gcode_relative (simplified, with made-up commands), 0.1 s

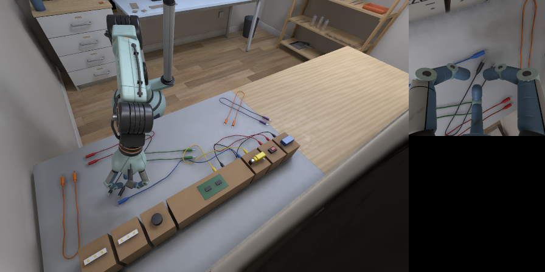R 559 -233 75, 6 -35 -93, -73 -65 19, 24, tips 0 -20 133, 17 10 133, -18 10 133. Base. Camera 885 -190 636, -50 38 -78, 54 84 6

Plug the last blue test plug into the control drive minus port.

G91 G1 X2.8 Y0.1 Z-7.0 A-1.5 B-0.5 C-2.9 S24.7
